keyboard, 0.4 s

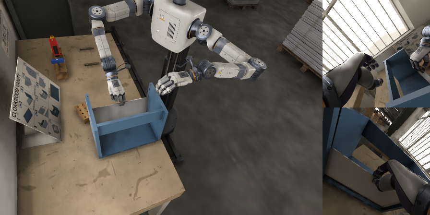R -85 866 724, 13 96 -23, 43 -26 -86, 0, tips 16 45 122, 24 55 125, 7 55 124, -10 43 56, -22 42 51. L 112 642 637, -52 82 -24, 75 57 33, 40, tips 15 -20 124, 21 -74 126, 4 -75 125, -12 -75 122, -27 -77 109. Base. Camera 1888, 13 76 63, 99 -16 0

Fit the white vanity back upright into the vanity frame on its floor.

R> f18
